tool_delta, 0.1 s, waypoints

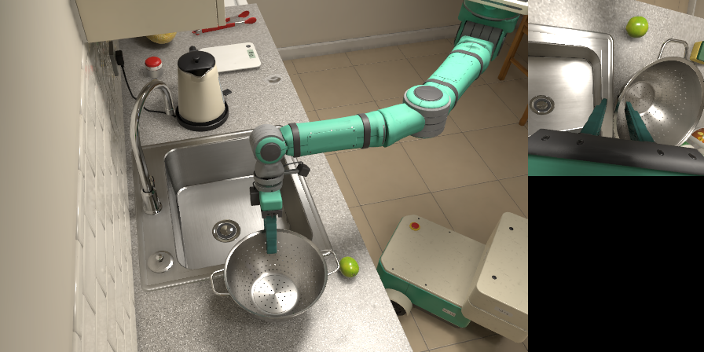R 15 1019 722, 3 96 -29, 9 -29 -95, 42. Camera 2018, 0 73 68, 100 0 0

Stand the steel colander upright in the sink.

R500500500500500500458
